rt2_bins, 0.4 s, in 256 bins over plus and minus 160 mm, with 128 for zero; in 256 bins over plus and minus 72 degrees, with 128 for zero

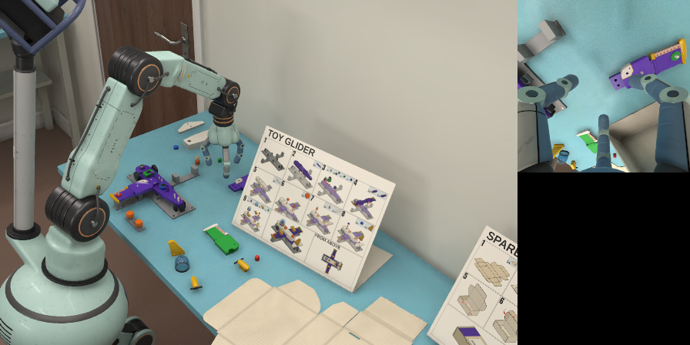R 466 89 85, -1 0 -100, 53 -85 -1, 78, tips 0 -47 147, 41 23 146, -41 23 147. Base. Camera -536 -1372 1300, 50 65 -57, 79 -61 0

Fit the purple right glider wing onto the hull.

0 184 105 110 127 128 82 114 128 128 128 128 128 128 128 128 128 128 128 128
